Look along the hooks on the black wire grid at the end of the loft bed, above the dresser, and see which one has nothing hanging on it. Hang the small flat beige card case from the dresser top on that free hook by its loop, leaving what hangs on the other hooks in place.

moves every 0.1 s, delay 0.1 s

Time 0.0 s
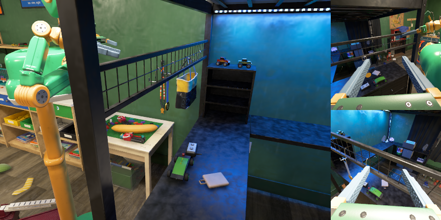C522 R462521429594529516517499402080e399549397 L426520525565510425425497434080e382564580

hold
R500502500 L500502500
R500506500e500506500 L500506500e500506500
R499512500e500512500 L499512500e500512501
R499518501e500517499 L499518501e500518501
R500522501e500522500 L500523501e500523499
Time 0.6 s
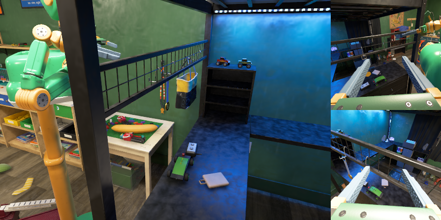C522 R462524429594529516517499402080e399552397 L426523525565510425425497434080e382566580

R500527500e499528502 L500527500e500528496
R500525500e499526502 L500525500e500526497
R499523500e500522501 L499522500e500522499
R499519500e500518499 L499520501e500519501
R499520500e500519499 L499520501e500520501
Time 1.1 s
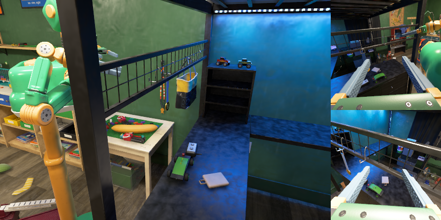C522 R462537429594529516517499402080e398565398 L426536525565510425425497434080e382579578

R500521501e500521500 L500521500e499521501
R500521501e500520500 L500521500e499520501
R500522500e500522500 L500523500e500522500
R499523500e500523500 L499523500e500523500
R499522500e500522500 L499522500e500521500
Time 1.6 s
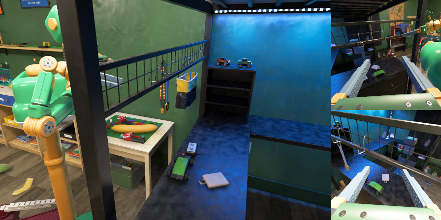C522 R462548429594529516517499402080e398576398 L426547525565510425425497434080e382590579

R500520500e500520500 L500520501e500520501
R500520500e500520500 L500521501e500520500
R500521500e500520500 L500521500e500520500
R499522500e500521500 L499521500e500521500
R499521500e500520500 L499520500e500520501
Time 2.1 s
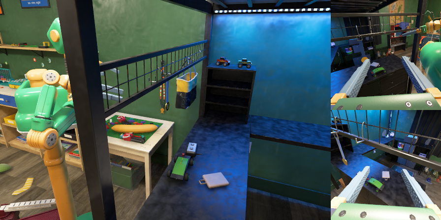C522 R462559429594529516517499402080e398587398 L426558525565510425425497434080e382601579

R500517501e501516498 L500518500e500517503
R500512501e502511497 L500513500e500511504
hold
hold
hold
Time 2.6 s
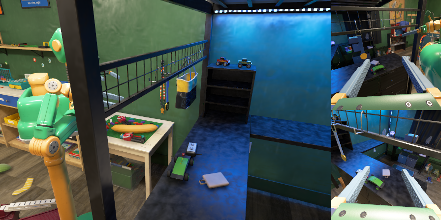C522 R462566429594529516517499402080e399594397 L426564525565510425425497434080e382608580

hold
hold
R504509500498497503500
R509519500496494505500
R513530500494490508500
R516538501493488510500
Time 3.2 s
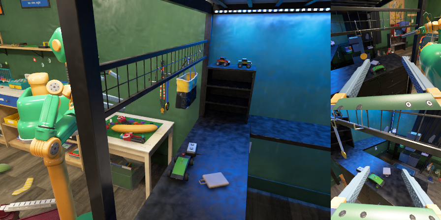C522 R464569429592533519522497402080e400596397 L426564525565510425425497434080e382608580

R518543501492486511500
R518546501491486511500
R518549501491486510500
R519552502491487509500
R522553502491491507500
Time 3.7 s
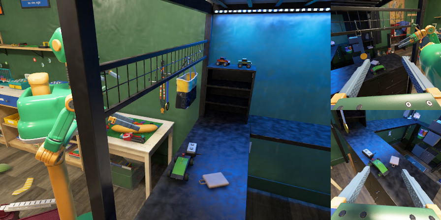C522 R473591429578553534546490412080e400604400 L426564525565510425425497434080e382608580

R525551502491496506494e503502500
R532545502493502507500e515497495
R539538502496505509494
R545531501498506510500
R548527500500506511494
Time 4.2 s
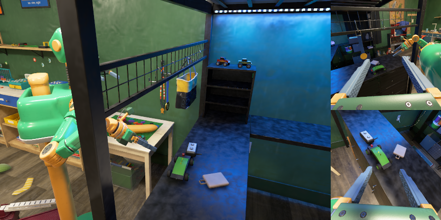C522 R489616430568566532553486416068e406603399 L426564525566510425425497434080e382608580

R550524500502507510500
R551522500503508508494
R550522499503510506500
R550523498502512503494
R549526499501513500500
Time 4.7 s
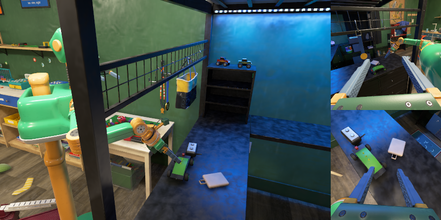C522 R515630431558577527544499410056e431587398 L426565525566510425425497434080e382608580

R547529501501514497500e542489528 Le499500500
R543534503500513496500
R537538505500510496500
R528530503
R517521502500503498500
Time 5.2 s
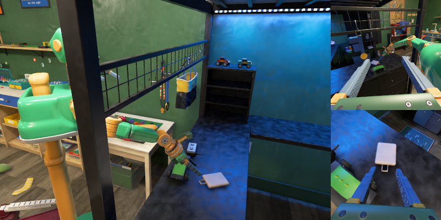C522 R540649434564575516524500403050e455584417 L426565525566510425425497434080e382608580

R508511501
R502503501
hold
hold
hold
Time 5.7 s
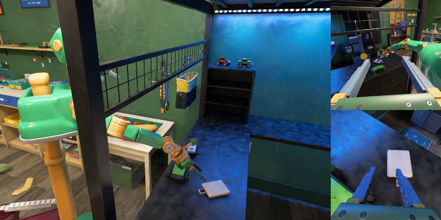C522 R543653434565574515523500403050e457587420 L426565525565510425425497434080e382608580

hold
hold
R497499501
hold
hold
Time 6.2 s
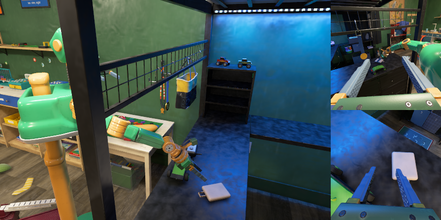C522 R543653434565574515523500403050e457587419 L426565525565510425425497434080e382608580

hold
R493502482501500496500
R488503465502500492500
R487502458502500491500
R489501463501500492500
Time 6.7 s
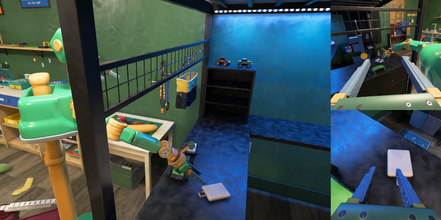C522 R540654427569571516523500403050e453588414 L426565525565510425425497434080e382608580

R494500478
R498499492499500498500
hold
hold
R505508502
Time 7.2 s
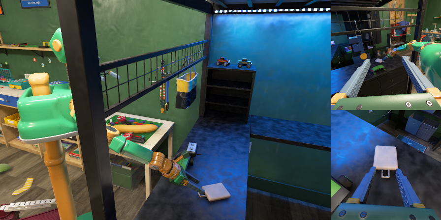C522 R538655417574565517522500403050e448591410 L426565525565510425425497434080e382608580

R509516502499500501500
R508520502
R504516502
R500510501
R499505501
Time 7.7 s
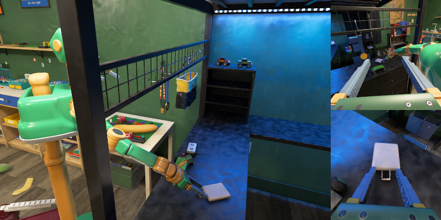C522 R541662418573567516522499403050e452599417 L426565525565510425425497434080e382608580

hold
hold
R499499500
R499499500500500500460
R499499500500500500460
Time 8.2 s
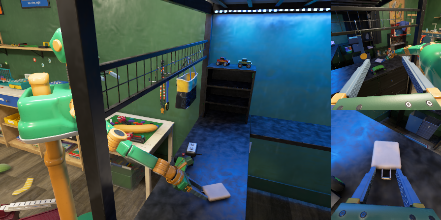C522 R541664418573567516522499402050e453600419 L426565525565510425425497434080e382608580

R499499501500500499460 L498500501
R498499501
hold
hold
R499495501
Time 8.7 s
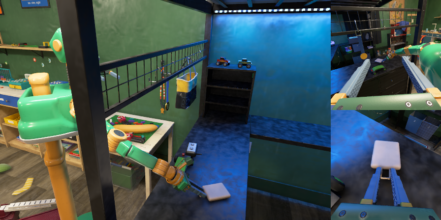C522 R541664418573566516522499402023e453600419 L426565525565510425425497434080e382608580

R498489501
R494480504
R487471507500501500500
R485474508
R489486506501500501500
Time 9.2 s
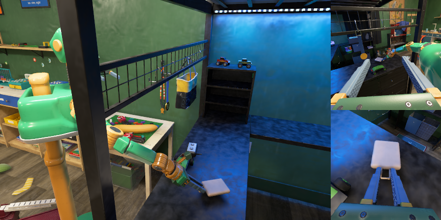C522 R539655419574566515521498402023e449589410 L426565525565510425425497434080e382608580

hold
R499499501
hold
R496496499499498499500
R491490499497495497500
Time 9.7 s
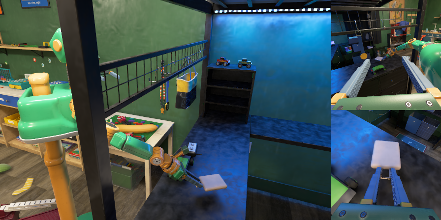C522 R538653420573567516522499402023e448588409 L426565525565510425425497434080e382608580

R484483498495491496500
R478477497493487495500
R475474497491484494500
R473473499491483493500
R471473501490484494500
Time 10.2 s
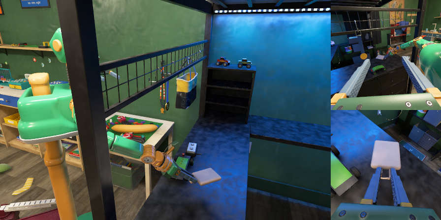C522 R528643418574563523541485410023e435583400 L426565525565510425425497434080e382608580

R469472503489485495500
R468472505488485496500
R467473508488485496500
R467474509487485496500
R467475511486486497500
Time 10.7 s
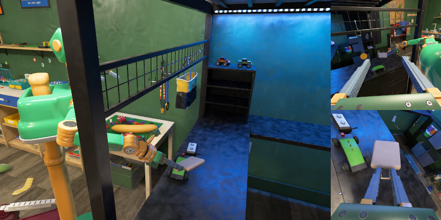C522 R514630419573562530559466426023e421580395 L426565525565510425425497434080e382609580

R468475512486486498500
R468476513486487499500
R469476514486487499500
R470477514486487499500
R472478514486486498500
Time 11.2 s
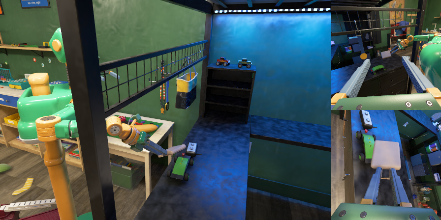C522 R498617424568567530571448453023e406576395 L426565525565510425425497434080e382609580

R473478514486486498500
R474477514486486499500e489499502
R476477513486487499500e493501501
R478478513486487498500e496497502
R479478514486486498500e499496501
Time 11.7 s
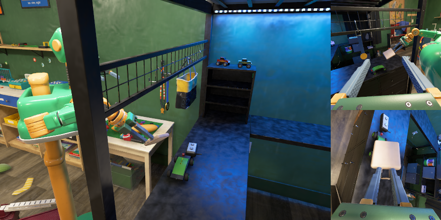C522 R483604431564572526576437489023e398573396 L426565525565510425425497434080e382609580

R480478514486486498500
R482478514486486498500
R484478514486486498500
R486478514486486498500
R487478514486486498500
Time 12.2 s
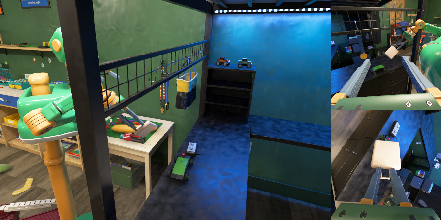C522 R474592437561576522572435524023e402570396 L426565525565510425425497434080e382609580

R488478514486487498500
R490478514486487498500
R492477515486486497500
R494477515486486497500
R495477515486486497500
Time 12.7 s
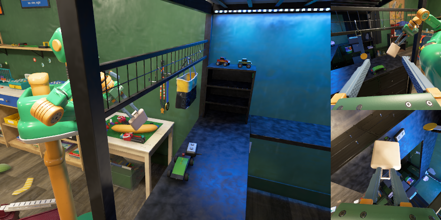C522 R469582443560578516562442552023e408562398 L426565525565510425425497434080e382609580

R496478515486487497500
R497478515486487497500
R498478515486486498500
R499478515486486498500e507479516
R501478514486487497500e510482516
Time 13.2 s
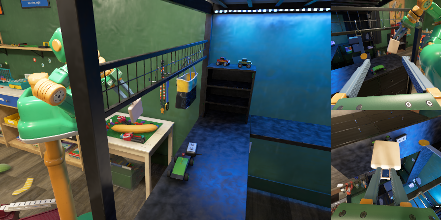C522 R468570450561579509544457579023e408548406 L426565525565510425425497434080e382609580

R502478513486487497500e512484516
R503479513486487498500e513485517
R505479512486487498500e513486518
R507479511486487498500e511486519
R508479510486488498500e513488519
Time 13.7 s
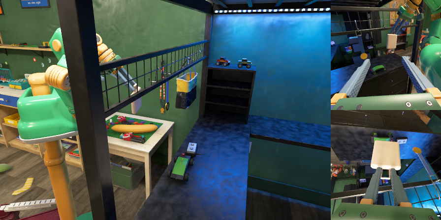C522 R470558458562578502520481596023e415537418 L426565525566510425425497434080e382608580

R509482508487489498500e514491516
R509487505490491498500
R507492502494494499500
hold
hold
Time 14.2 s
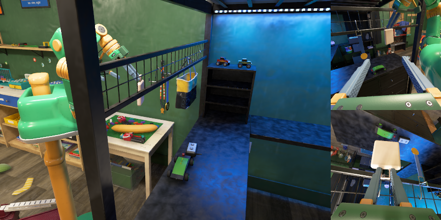C522 R474552461564577498505498600023e419534423 L426565525565510425425497434080e382608580

hold
hold
hold
hold
R500500498
hold
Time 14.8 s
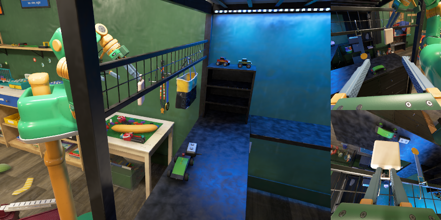C522 R474551461564577498505498600023e419534423 L426565525565510425425497434080e382608580

hold
hold
R507502498
R515505497
R516504497
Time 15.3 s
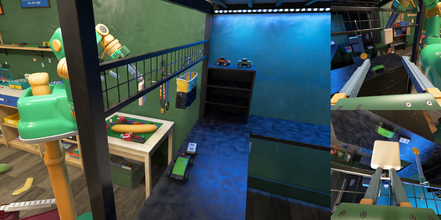C522 R478552460563577498505498600023e421535423 L426565525565510425425497434080e382608580

R512501498
R511499499
R511499498
R511500497
R510501496
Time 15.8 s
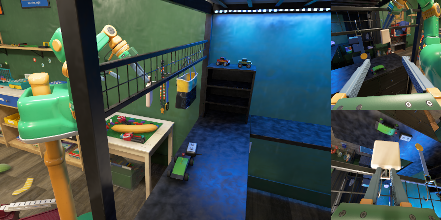C522 R484553460563577498505498600023e424535424 L426565525565510425425497434080e382608580

R507505496
R504510497
R502510498
R502509498
hold
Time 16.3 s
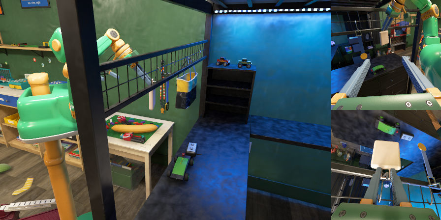C522 R487557459564577498505498600023e426536422 L426565525565510425425497434080e382608580

hold
hold
hold
hold
R499500499500500500513
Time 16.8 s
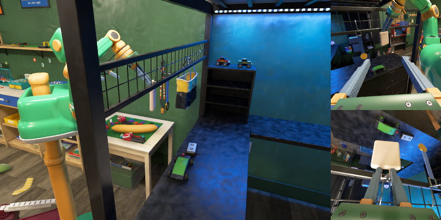C522 R487557459564577498505498600023e426536422 L426565525565510425425497434080e382608580

hold
hold
hold
R494500500500500500504
R486500500
